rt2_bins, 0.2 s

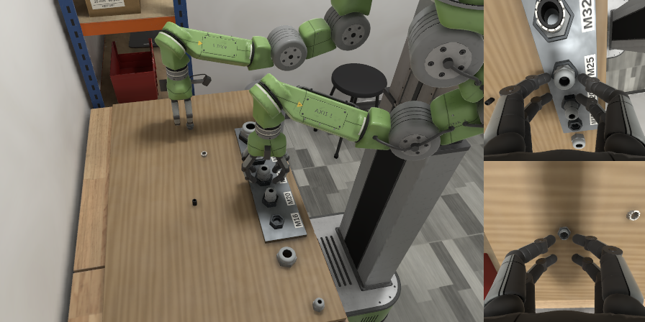R 540 -198 62, 0 0 -100, 0 100 0, 25, tips 18 -21 147, 18 20 147, -18 20 147, -18 -20 147. L 352 77 66, 0 0 -100, -98 21 0, 41, tips 19 28 147, 18 -29 147, -18 -28 147, -18 28 146. Base. Camera 547 740 832, -14 -68 -72, -98 19 1

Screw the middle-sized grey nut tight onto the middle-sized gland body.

0 128 128 128 128 128 128 205 128 128 128 128 128 128 128 128 128 128 128 128 123 127 127 128 128 212 172 128 128 128 128 128 128 128 128 128 128 128 128 128 128 128
